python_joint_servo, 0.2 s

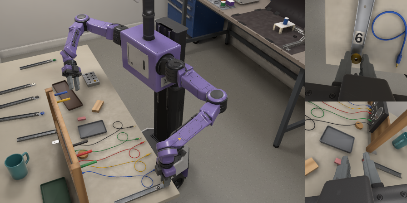R joints 101 72 76 125 -53 -33 -65, 478 -98 175, 33 80 -50, 83 1 56, 28. L joints 87 94 84 91 -60 -97 13, 409 583 30, 0 0 -100, -25 -97 0, 21. Torso joints 679. Base. Camera 962 1199 1169, -47 -61 -64, -79 62 0
right.servo_j([1.756, 1.261, 1.323, 2.189, -0.923, -0.574, -1.127])
right.gripper.move(0.028)
left.servo_j([1.516, 1.635, 1.468, 1.585, -1.050, -1.697, 0.218])
left.gripper.move(0.021)
torso.move(0.679)
base.move(0.000, 0.000, 0.000)

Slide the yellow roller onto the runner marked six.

left.servo_j([1.511, 1.632, 1.459, 1.582, -1.059, -1.676, 0.209])
left.gripper.move(0.013)
